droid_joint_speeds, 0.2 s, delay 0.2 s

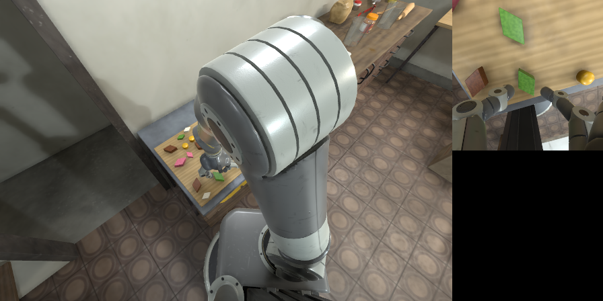R joints -70 18 -32 136 3 35 83, 345 220 75, 3 -5 -100, 44 -90 6, 44, tips 0 -35 176, 30 125 157, 0 33 179, -30 124 157. Torso joints 728. Camera 9 162 783, 53 4 -84, 7 -100 0

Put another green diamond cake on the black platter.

[0.11, 0.15, 0.12, 0.00, 0.19, -0.16, -0.09, 0.71, 0.000, 0.000, 0.000, 0.000, 0.000, 0.000, 0.000, 0.000, 0.000, 0.000, 0.000, 0.000, 0.000]
